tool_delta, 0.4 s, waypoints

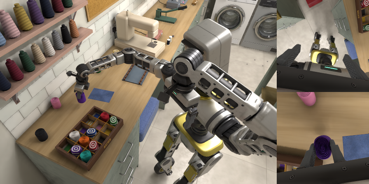R -356 874 840, -28 96 5, 14 -1 99, 35. L 133 511 411, 0 100 0, -48 0 88, 110. Base. Camera 993, 1 71 70, 100 -1 0

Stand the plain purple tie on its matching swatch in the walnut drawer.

R471406474507500479499 L500500500 B500500500
